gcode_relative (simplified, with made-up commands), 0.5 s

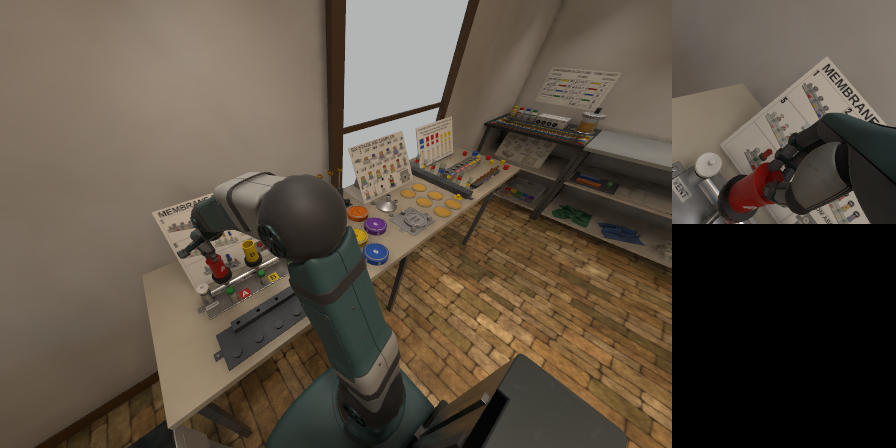R 604 139 184, 0 0 -100, 97 22 0, 8, tips 16 35 124, 24 58 125, 6 57 125. Base. Head -38 41. Camera 6 121 709, 60 -47 -65, -62 -79 0

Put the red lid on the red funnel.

G91 G1 X-0.5 Y-0.6 Z0.6 A0.0 B0.0 C0.0 S22.1
M100 (thumb) -0.9 -13.4 2.0
M100 (index) 1.2 11.2 0.7
M100 (middle) 1.2 14.7 2.0
